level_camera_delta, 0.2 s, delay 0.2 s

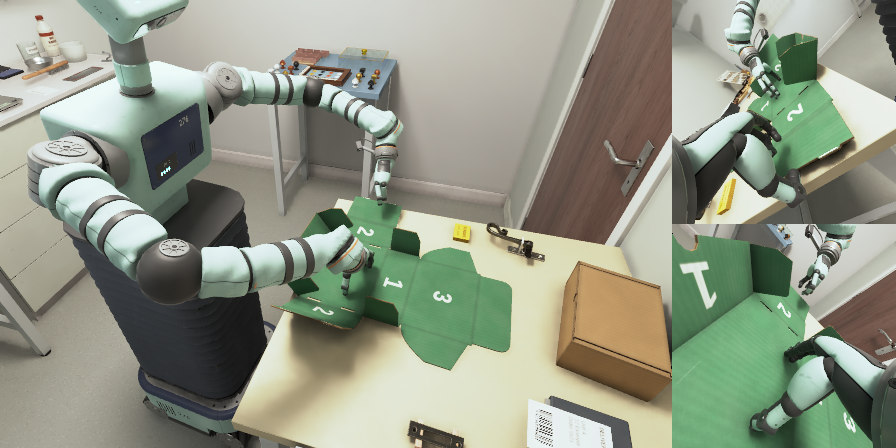R 53 664 619, 2 100 2, 51 -3 86, 81, tips 13 -9 102, 18 89 104, 4 90 105. L 128 644 887, 4 99 -13, 10 12 99, 29, tips 13 -11 91, 13 -68 91, 5 -37 63. Base. Camera 677, 1 63 77, 100 -1 0

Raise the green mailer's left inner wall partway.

R499516499497500503491t500504501i500500500m499497502 L501530497500500500501t501500500i500500500m500501500 B500500500
